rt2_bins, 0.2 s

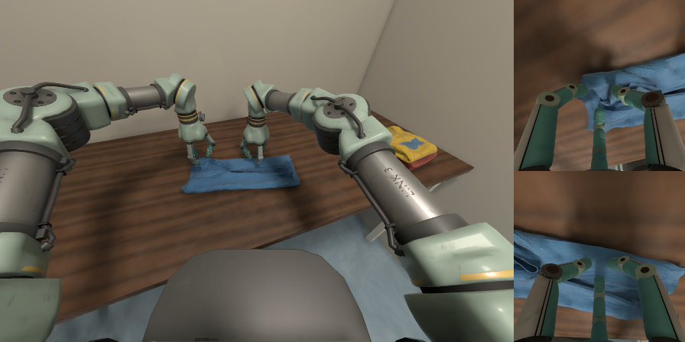R 630 7 838, -1 4 -100, -19 -98 -3, 28, tips 0 -22 147, 19 11 146, -19 11 146. L 610 217 860, -1 -1 -100, 37 -93 0, 40, tips 0 28 146, 24 -14 147, -24 -14 147. Base. Head 0 45. Camera 109 2 1286, 70 0 -71, 0 -100 0

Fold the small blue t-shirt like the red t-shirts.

0 128 128 120 128 128 128 204 128 128 128 128 128 128 128 128 128 131 133 125 125 131 109 184 128 128 128 128 128 128 128 128 128 128 128 128 128 128
